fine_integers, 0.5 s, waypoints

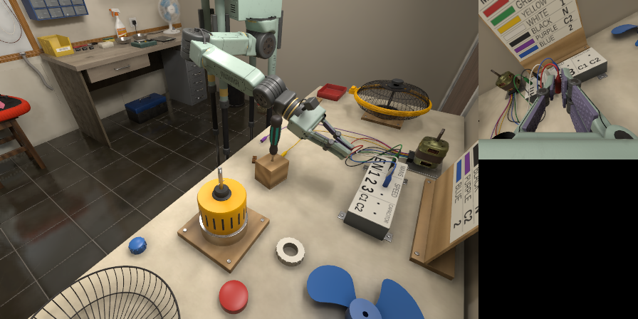R 912 -93 115, 80 46 -38, 30 -86 -41, 11. Base. Camera 1274 -515 463, -74 29 -61, 37 93 -1
91244,-9275,11499,-22471,-676,-13254,1064,0,0,0

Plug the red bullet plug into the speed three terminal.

97412,-7485,11050,-21930,-2499,-17648,0,0,-7,-1
